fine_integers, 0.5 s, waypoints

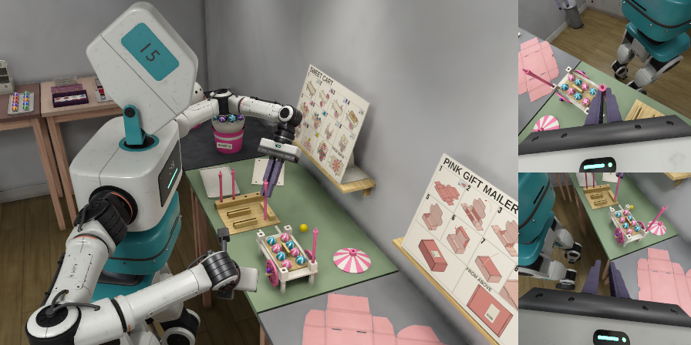R 346 -200 211, 3 64 -76, 100 -4 0, 20. L 384 209 213, -24 -57 -79, -92 38 0, 8. Base. Camera 481 -1050 1054, -8 85 -52, 99 10 1
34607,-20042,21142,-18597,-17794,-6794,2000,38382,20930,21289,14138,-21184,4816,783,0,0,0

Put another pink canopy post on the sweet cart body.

34629,-20058,21196,-18587,-17787,-6802,2000,44572,3181,22391,14163,-21163,4903,0,-5,-1,-2
